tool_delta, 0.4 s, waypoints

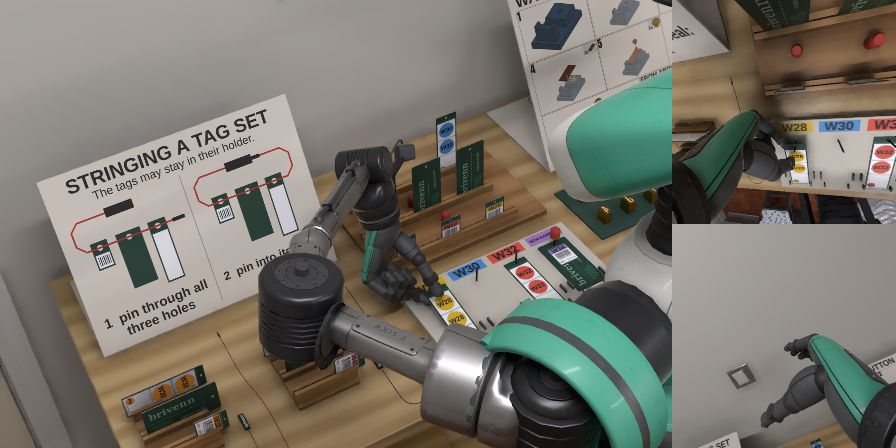R 186 671 1222, -92 34 21, 10 -31 94, 96, tips 15 -12 123, 21 106 124, 4 106 125, -13 107 122, -28 104 102. L 62 1107 1012, 68 55 -49, 53 -82 -20, 5, tips 15 -32 125, 16 -61 126, 7 -43 72, -10 -41 63, -22 -40 56. Camera 1995, -5 69 73, 100 7 0

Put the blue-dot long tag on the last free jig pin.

L489500489500500500501t500500500i500500500m500500502r500501503l501501503
